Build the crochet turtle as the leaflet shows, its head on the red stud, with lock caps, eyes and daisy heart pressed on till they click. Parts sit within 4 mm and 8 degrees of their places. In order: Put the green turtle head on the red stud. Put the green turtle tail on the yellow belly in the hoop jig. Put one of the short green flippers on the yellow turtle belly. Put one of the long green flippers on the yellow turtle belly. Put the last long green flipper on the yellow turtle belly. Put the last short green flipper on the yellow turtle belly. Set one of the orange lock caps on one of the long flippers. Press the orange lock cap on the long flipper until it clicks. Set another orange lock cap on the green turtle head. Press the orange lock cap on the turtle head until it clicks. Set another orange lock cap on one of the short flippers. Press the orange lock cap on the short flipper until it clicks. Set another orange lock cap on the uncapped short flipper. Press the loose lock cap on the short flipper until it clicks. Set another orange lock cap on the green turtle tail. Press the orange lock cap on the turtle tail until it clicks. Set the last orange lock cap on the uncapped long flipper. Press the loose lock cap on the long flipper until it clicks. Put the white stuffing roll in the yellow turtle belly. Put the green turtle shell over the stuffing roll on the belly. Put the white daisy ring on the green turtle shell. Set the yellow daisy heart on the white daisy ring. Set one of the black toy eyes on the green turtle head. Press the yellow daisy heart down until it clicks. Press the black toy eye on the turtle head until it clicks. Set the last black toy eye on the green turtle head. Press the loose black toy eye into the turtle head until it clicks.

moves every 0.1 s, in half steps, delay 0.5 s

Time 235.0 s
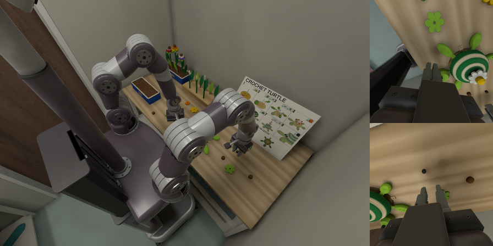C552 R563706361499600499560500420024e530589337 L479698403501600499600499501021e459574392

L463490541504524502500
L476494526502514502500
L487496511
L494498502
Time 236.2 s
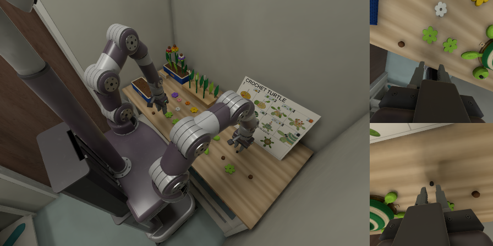C552 R567710368500600500565500424024e533597343 L457693426500600500581500441036e442570406

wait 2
R498510498
R498522498
R498532498
R500532500
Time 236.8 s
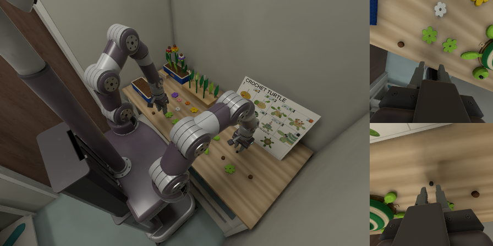C552 R567710368500600500565500424024e533597343 L458693426500600500581500441036e442570406

R498528498
R498520498
R498512498 L498498498
R500506500
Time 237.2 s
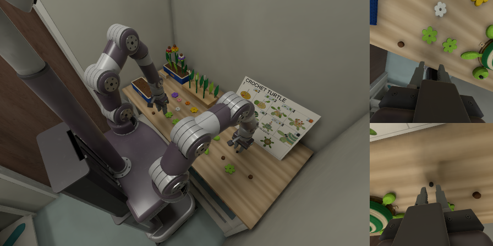C552 R567713368500600500565500424024e534600343 L457693426500600500581500441036e442570406

R500504500
hold
hold
R498498498502500500476
